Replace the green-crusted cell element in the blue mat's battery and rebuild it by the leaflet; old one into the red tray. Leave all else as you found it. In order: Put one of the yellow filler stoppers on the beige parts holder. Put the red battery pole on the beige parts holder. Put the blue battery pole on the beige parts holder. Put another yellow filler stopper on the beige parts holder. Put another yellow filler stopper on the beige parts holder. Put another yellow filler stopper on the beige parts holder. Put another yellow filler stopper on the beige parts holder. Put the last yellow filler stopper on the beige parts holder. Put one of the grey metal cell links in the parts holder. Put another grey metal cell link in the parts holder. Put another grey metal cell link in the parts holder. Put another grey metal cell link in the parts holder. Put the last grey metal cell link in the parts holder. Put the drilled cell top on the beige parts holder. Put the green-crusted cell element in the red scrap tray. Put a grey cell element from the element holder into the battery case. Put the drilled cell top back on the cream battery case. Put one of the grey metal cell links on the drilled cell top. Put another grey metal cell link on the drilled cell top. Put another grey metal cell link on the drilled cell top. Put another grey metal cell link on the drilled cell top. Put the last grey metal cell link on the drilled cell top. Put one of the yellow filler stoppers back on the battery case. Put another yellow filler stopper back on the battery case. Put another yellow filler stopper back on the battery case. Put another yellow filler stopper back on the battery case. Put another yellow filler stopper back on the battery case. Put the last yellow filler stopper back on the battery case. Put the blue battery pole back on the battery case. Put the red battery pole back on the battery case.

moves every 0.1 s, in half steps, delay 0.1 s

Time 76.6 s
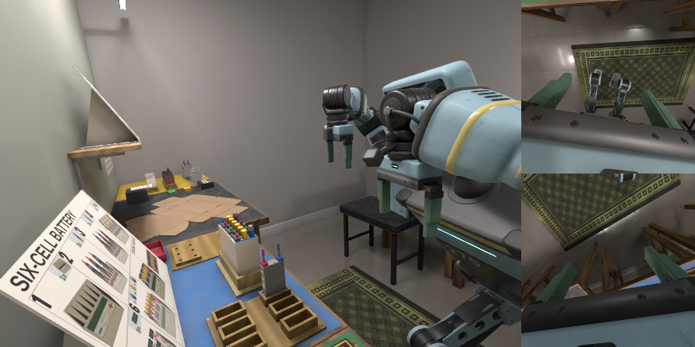C513 R560544456501600500517500402110e609513510 L564556364500600499482501598110e589532298

hold
R500496500 L500496500
R502488500e506486499 L502488500e494500503
R502478500e510472499 L502478500e491496505
R502468500e512462497 L502468502e493484505
R502462500e510456497 L502460500e497476506
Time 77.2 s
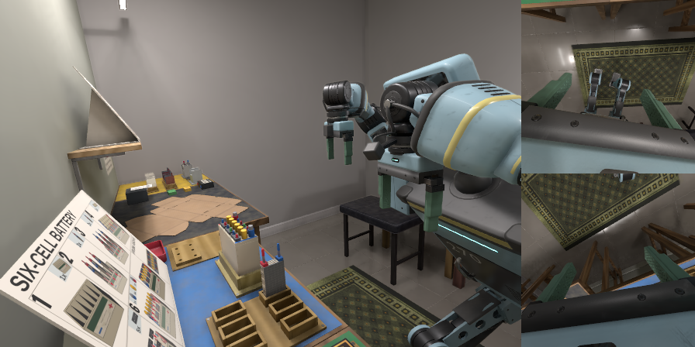C513 R561540456500600500517500402110e610510510 L564552364500600499482501598110e588531299

R502452500500500502500e511450495 L500452500500500502500e501466508
R500446500e511448493 L500448500e507458507
R500450500e507452493 L500452500e509456507
R500458500e505456495 L500458500e509458505
R500464500e506458497 L500464500e506460503
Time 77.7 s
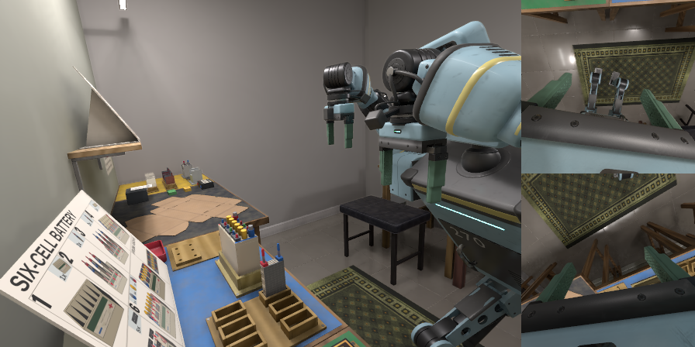C513 R561527456500600500518500402110e613497508 L564539364499600500482500598110e589522301

R500462500e506458497 L500462500e508460503
R500462500e504458498 L500462500e506460503
R498460500e504458498 L500460500e506458503
R498458500e505456495 L498456500e509456505
R500460500e505458495 L498458500e506458503
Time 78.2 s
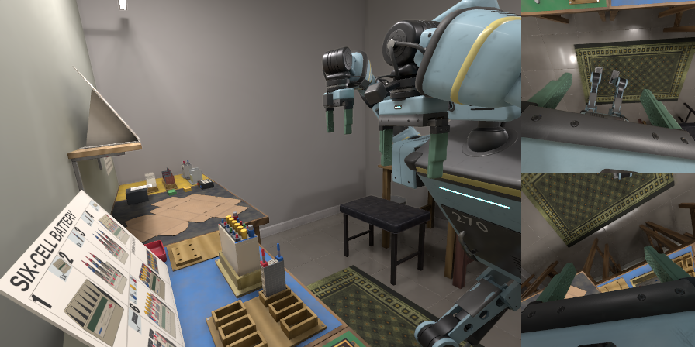C513 R561516457500600500518500402110e614485507 L564528364499600499482500598110e591511302

R500460500e504460498 L500460500e506460503
R498456500e503458496 L500458500e506458503
R500456500e503458496 L500458500e506458503
R500458500e503458496 L500458500e506458503
R500460500e503458496 L500460500e506458503
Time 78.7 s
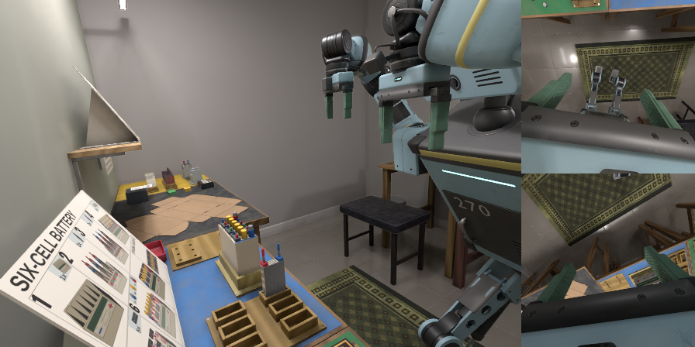C513 R561505457500600500517500402110e615474506 L564517364499600500482500598110e593499303

R500462500e504458498 L500462500e506458503
R500458500e504458498 L500458500e506458503
R500458500e504458498 L498458500e506458503
R500460498e503456496 L500458500e506458503
R498462500e504456498 L500462500e504460503
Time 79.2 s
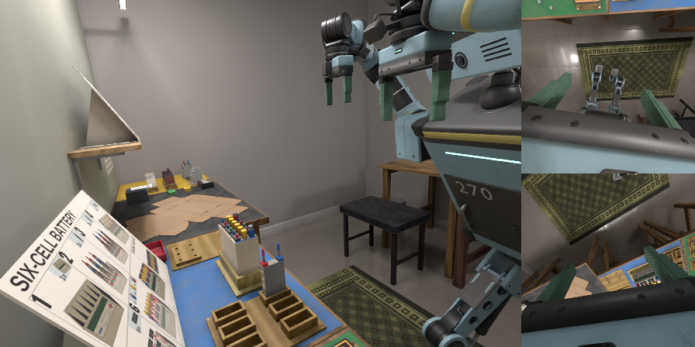C513 R561494457500600500517500402110e616462505 L564505364499600499482500598110e595488303

R498466500e502458500 L498468500e504462502
R498476500e500464500 L498476500e504468500
R498488500500500498500e498478500 L498488500500500498500e502482500
R498498500 L498498498
hold
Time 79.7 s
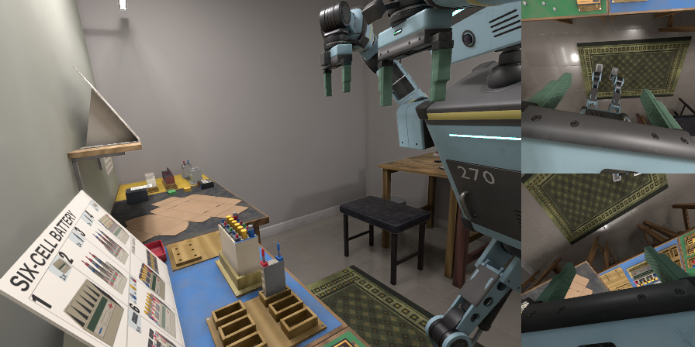C513 R560487456501600500517500402110e617453505 L564499364500600499482501598110e596479304

hold
hold
hold
B501499500
B504496503
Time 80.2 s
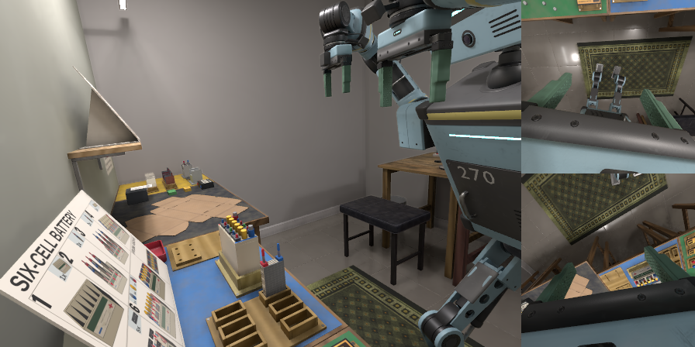C513 R560487456501600500517500402110e616453505 L564499363500600499482501598110e596479304

B509492507
B516486512
B522481515
B528476519
B532472522
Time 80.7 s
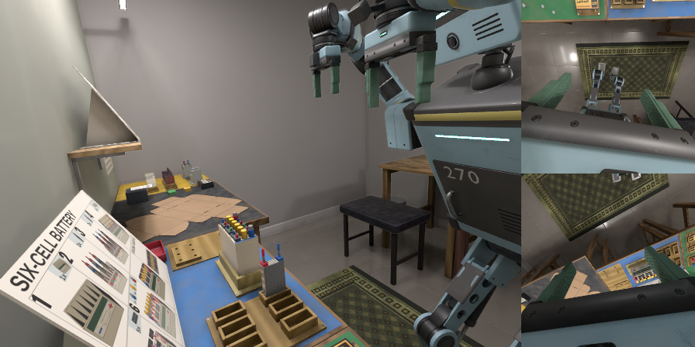C513 R550487458500600500521500402110e606453507 L557499365500600499478501598110e592479306

B536469525
B538467527
B541466529
B541465529
R498500498 B541465528
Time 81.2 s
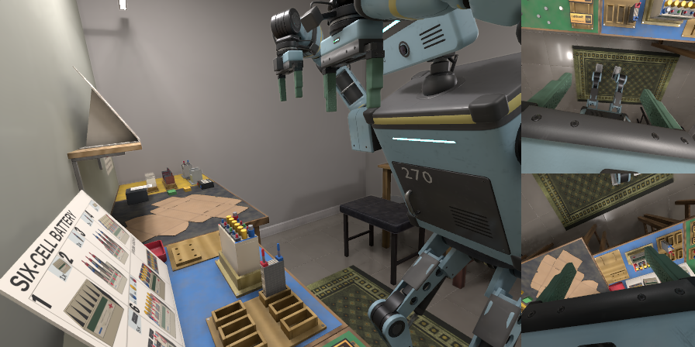C513 R521487459501600500531500405110e574453514 L537499367500600499469501595110e579479312

B540466528
B538468527
B535470525
B531473522
B526477518
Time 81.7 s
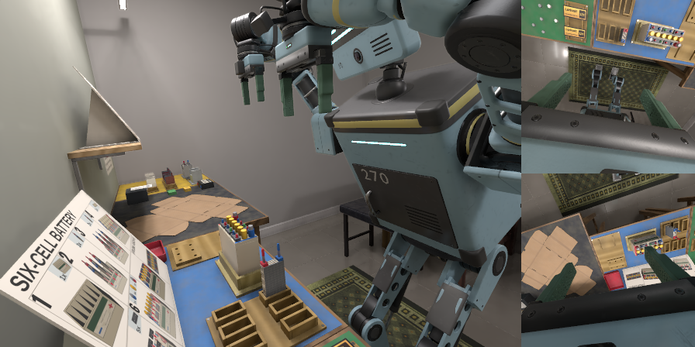C513 R492487457501600500540500408110e538453517 L517499368500600499459501591110e564479317

B521482515
B515487511
B509492507
hold
hold
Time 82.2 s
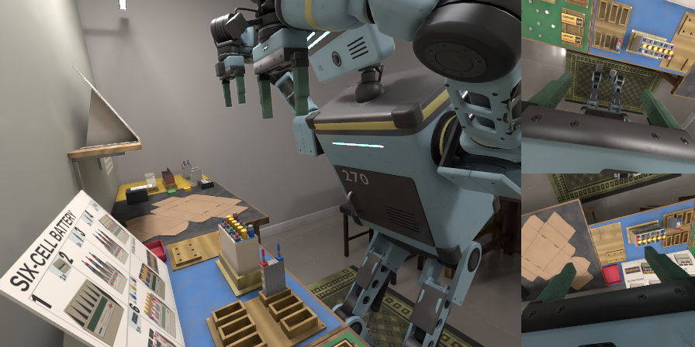C513 R479488456501600500544500410110e521453518 L509499367501600499455501589110e557479319

L502502500500500502460
L488522498495504515460e516494488
L474544498491506529460e526498476
L468558497488508539460e523510469
L466564497485510542460
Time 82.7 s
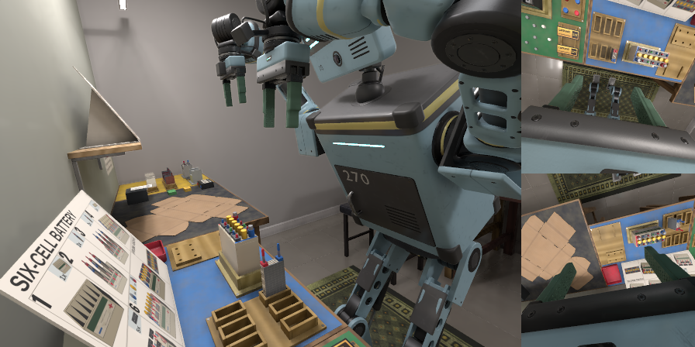C513 R480487456501600500544500410110e521453518 L505507367482598494459498591063e561480315

L464566496485510544460
L462566496487510544460
L462566496487510544466
L464564496487510544500e500548476
L464566496487510544500
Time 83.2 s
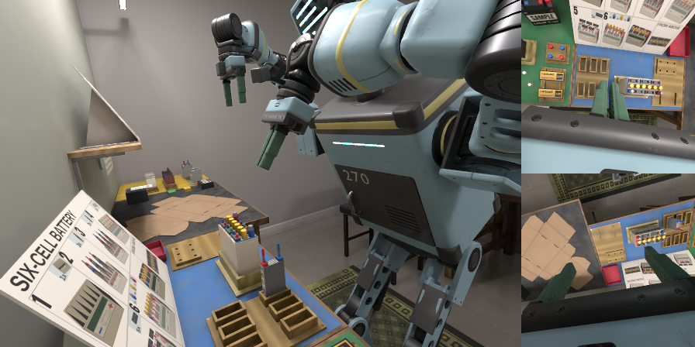C513 R480487456501600500544500410110e521453518 L496524366447583485468497595000e563487309

L464566496485510544500
L462564496484510546500
L464562496487512544500
L468554497488510539500
L474542498491508533500e493548495
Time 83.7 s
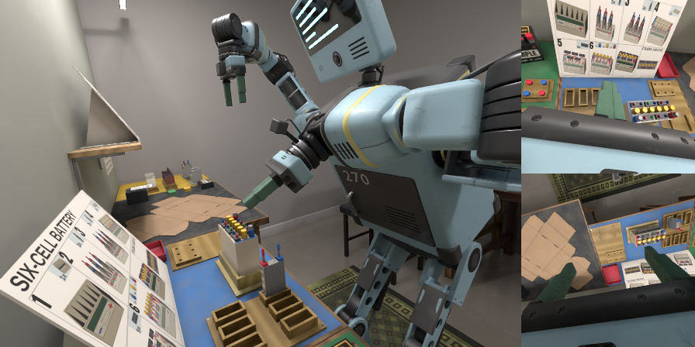C513 R480487456501600500544500410110e521453517 L487541365417553483479499598000e561503304

L486524500495504519500
L496506499
hold
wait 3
L498500500
hold
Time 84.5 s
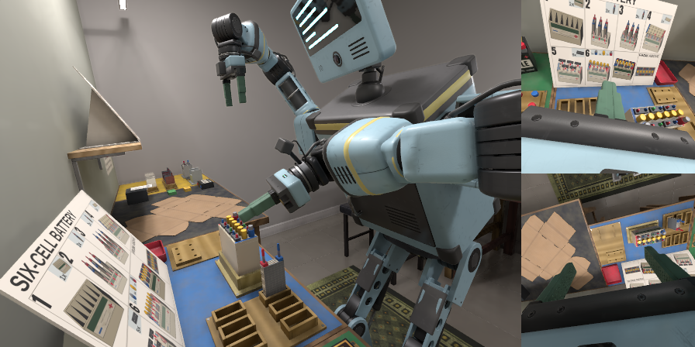C513 R480487456501600500544500410110e521453517 L484546365411542484482500598000e560509303

L498500500
hold
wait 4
R498500502498500502500
R495500503
R493500507495500503500
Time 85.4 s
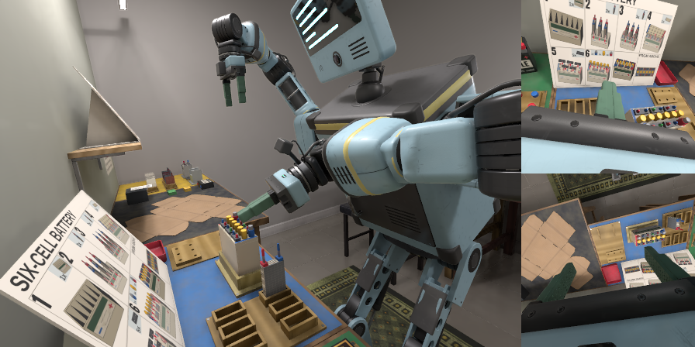C513 R480487456500600499544500410110e521453518 L484546365411542484482500598000e560509303

R491500507493500505500e508502513
R489500508493498507500e512500516
R488500510493498507500e511504518
R486502512490500509500e511508520
R484500512489498508500e510510524 L500500500
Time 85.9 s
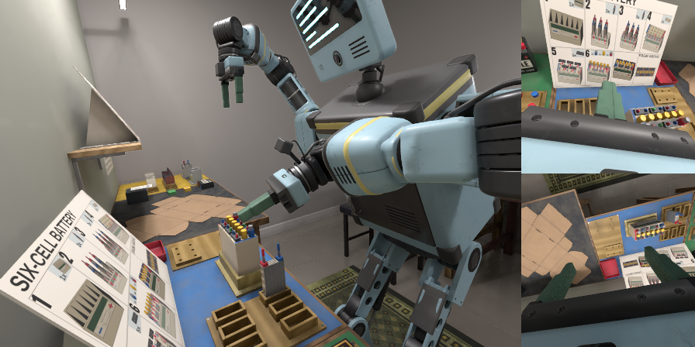C513 R477488458495600493545496411110e522454522 L484546365411542484482500598000e560509303

R482500513488498510500e510510526
R479500515488498512500e514512527
R479500517488498512500e514516529
R479498517486496514500e513518533
R477500517483496516500e515520535
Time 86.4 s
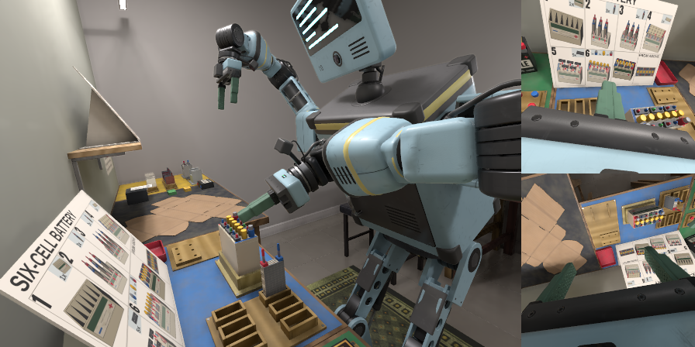C513 R471488462484597480548490413110e526458530 L484546365411542484482500598000e560509303

R475500518483496517500e517522535
R473500518483494517500e515524535
R473498516483494519500e514528537
R473500516482492521500e512532536
R473500516482492523500e512534538
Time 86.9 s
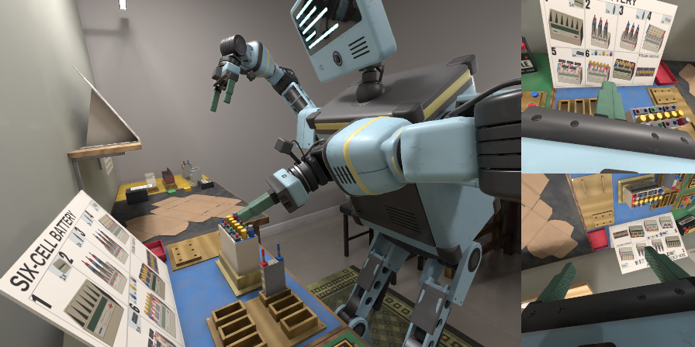C513 R465488466471589465554485417110e530464538 L484546365411542484482500598000e560509303

R473498514482492523500e510538538
R472498510482490525500e508540536
R473498506480488525500e507544534
R475494504479488527500e507548534
R478494500481488529500e503550533
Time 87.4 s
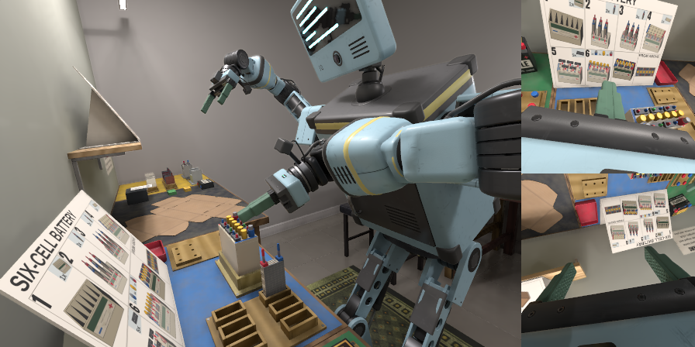C513 R457487469456572446566485426110e532474548 L484546365411542484482500598000e560509303

R481492495481488531500e499552530
R482488489480486535500e495554528
R484482483479484539500e492558523
R487472480479484543500e489556518
R489464478480484547500e487554516
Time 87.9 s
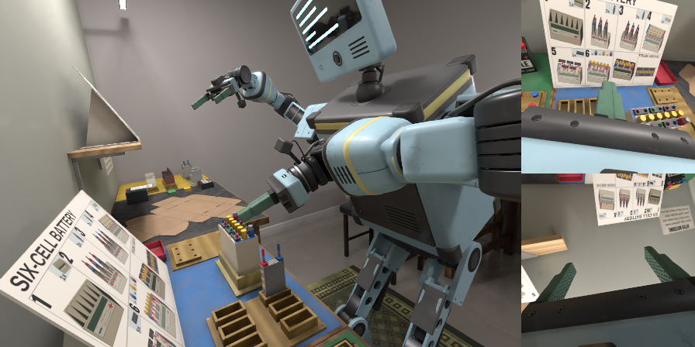C513 R453484465446544428579496438110e532489556 L484546365411543484482500598000e560509303

R492450476481486554500e482550511
R498442477482488558500e480550509
R506434479482490562500e479546505
R515430480481490564500e478542500
R525426482483492568500e476540498
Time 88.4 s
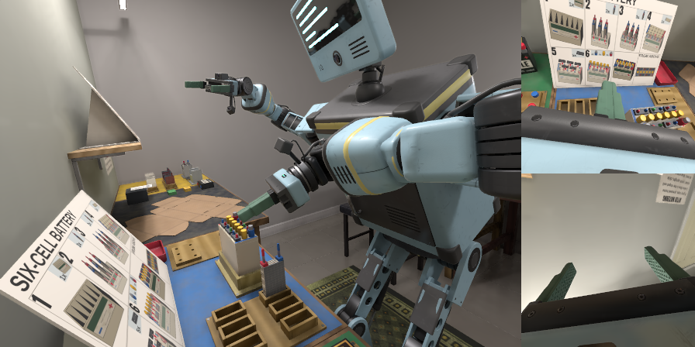C513 R453466458445494416578533447110e525505559 L484546365411542484482500598000e560509303

R535422485484498574500e474536496
R544422491487504579500e476528496
R543434499494508574500e484518497
R536456504500512563500e492512501
R531468507505516556500e498506502
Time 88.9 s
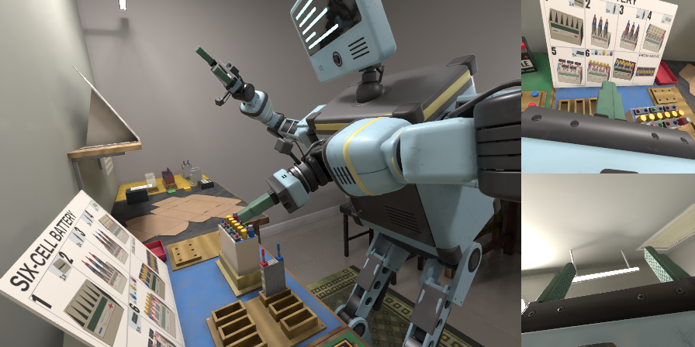C513 R462449456459457419544568441110e521511558 L484546365411542484482500598000e560509303

R527476508510518552500e502504502
R525480506510518550500e502502502
R526484504512518549500e504500503
R528488505514518549500e507502505
R528496501514518549500e506504503
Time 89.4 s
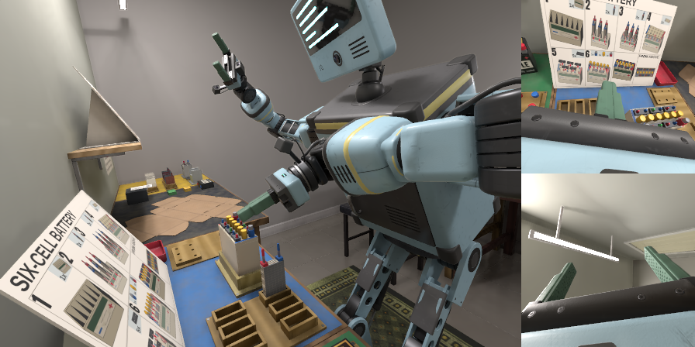C513 R471443458471447420492584447110e522512559 L484546365411542484482500598000e560509303

R531496499514518549500e502504500
R529502497516518549500e502504500
R531504495518518550500e506504503
R528510492520518550500e504504503
R526516492520518550500e506504503
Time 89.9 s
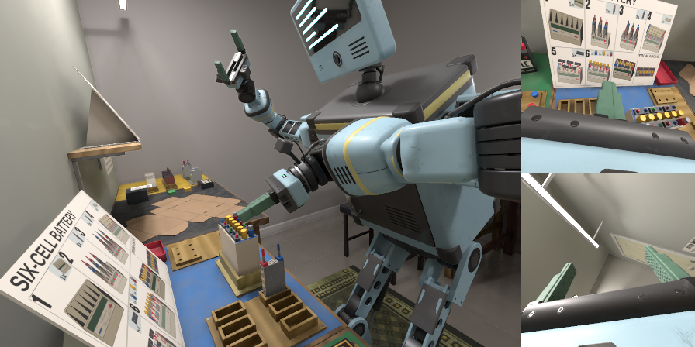C513 R478443457482448417449578462110e523513559 L484546365411542484482500598000e560509303

R524518492520518550500e506502503
R520524491523518548500e506504503
R513528492525518547500e506504503
R510532491525520547500e504508503
R505532493525520547500e504508503
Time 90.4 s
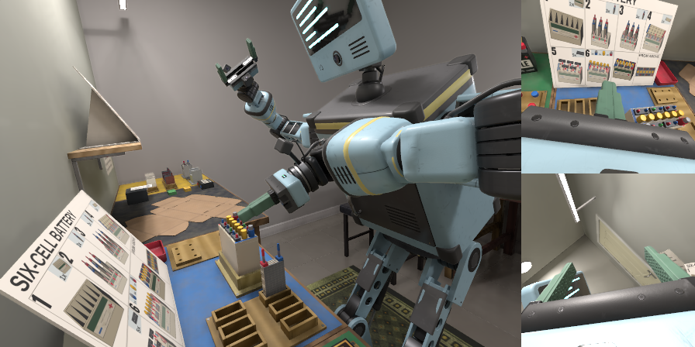C513 R484450455489461409412547491110e524515560 L484546365411542484482500598000e560509303

R501536494527520545500e504508503
R497536495528520541500e504506503
R496532497527516535500e500504500
R502524498523510518500e498504500
R510510502519504497500e494504499
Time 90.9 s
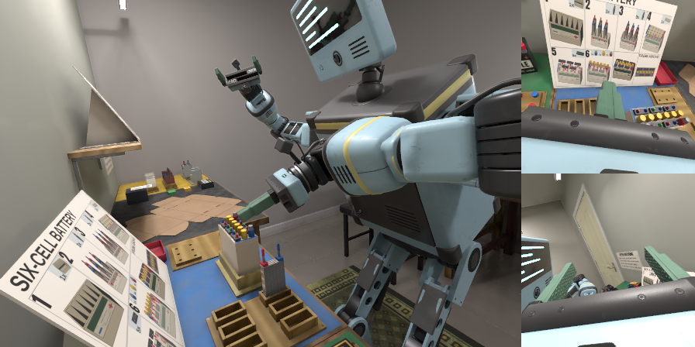C513 R484458454486478404402515511110e525516560 L484546365411542484482500598000e560509303

R518496503511500482500e488502496
R522488504505496470500e488502496
R524486504502494466500e490500496
R521486506502496464500e490498496
R521486506500498464500e490498496
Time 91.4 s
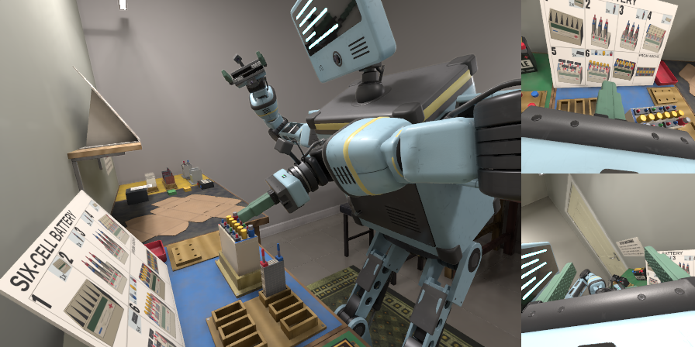C513 R489457455484489402407535511110e523517559 L484546365411542484482500598000e560509303

R521486507500498464500e490498496
R519486507500500464500e490496496
R517486509498502463500e490496496
R515486510498504463500
R513486510496504463500
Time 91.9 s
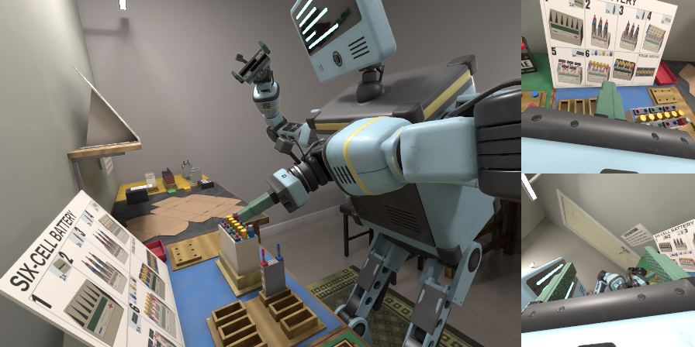C513 R494453457480494402424564512110e520516558 L484546365411542484482500598000e560509303

R513484510496506463500
R511486508496504461500
R510490502501502458500
R509500483512492453500e460470473
R508514463525478457500e448454461
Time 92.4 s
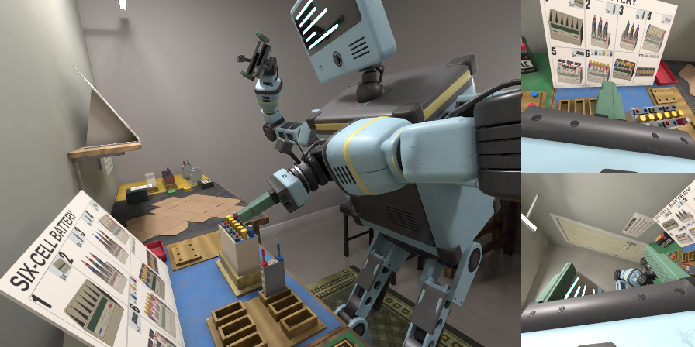C513 R497450458476502403454588514110e516513556 L484546365411542484482500598000e560509303

R511526447535466469500e443446452
R513532445540462480500e444446446
R513536445542460493500e449444443
R503546446539460506500e453452442
R487560445537462520500e458462445
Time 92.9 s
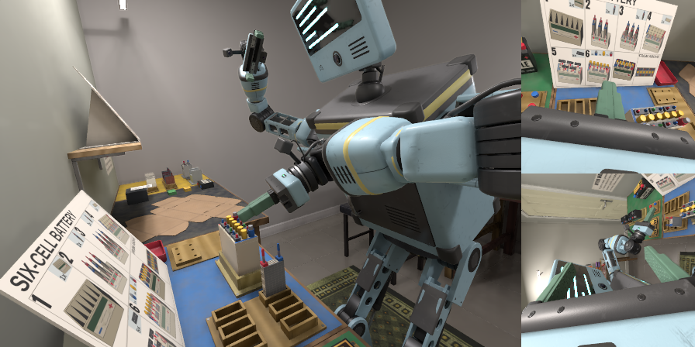C513 R499458445510539408464587533110e502500543 L484545365411542484482500598000e560509303

R472568449534468530500e466470450
R467568454529472535500e471476455
R466570462524472536500e476484462
R465570468522472536500e479486464
R466568472521474534500e481490467
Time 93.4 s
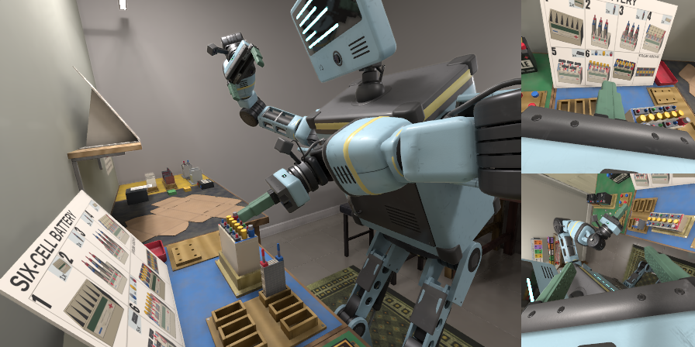C513 R492476432518567428431561539110e492492530 L484546365411542484482500598000e560509303

R468566474521472532500e481492467
R471562477521472530500e481494467
R473560481522472528500e483492467
R474560484520470526500e486494471
R476556488519470521500e487494469
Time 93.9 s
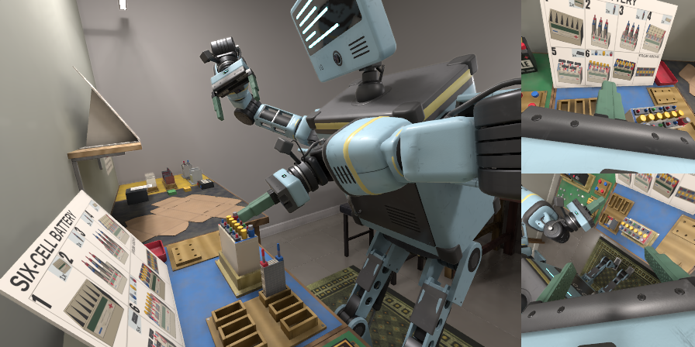C513 R483495426514585450407529524110e487489519 L484546365411542484482500598000e560509303

R479552491519472519500e487496469
R481550493519472519500e488496472
R481548493519472519500e490496474
R483544495517472517500e490498474
R484540497516474513500e492498476
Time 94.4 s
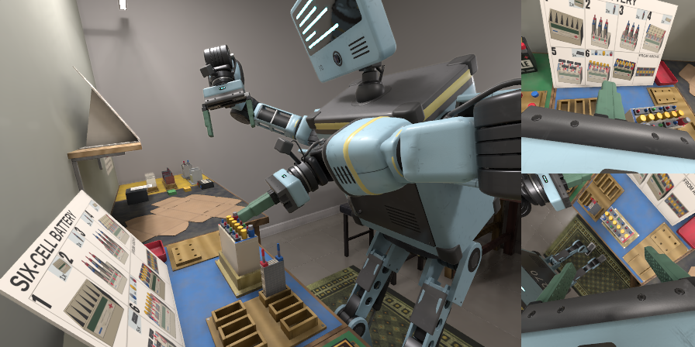C513 R478508424509594467401511503110e484488513 L484546365411542484482500598000e560509303

R486538498516476511500e492498476
R486534498516476511500e492498476
R488532500515476510500e493498479
R490530500513478508500
R492528501513480508500
